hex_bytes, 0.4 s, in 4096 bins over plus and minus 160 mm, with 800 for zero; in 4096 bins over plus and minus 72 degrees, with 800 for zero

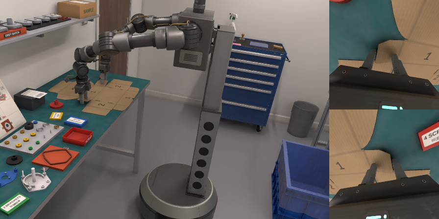R -342 770 1935, -3 98 -17, 17 17 97, 45. L -398 770 1611, 3 98 17, 17 -18 97, 45. Base. Camera 791, 5 44 90, 99 -11 0

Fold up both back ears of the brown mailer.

7FD6E46BF80080080097580890F6CA800800800969800800800
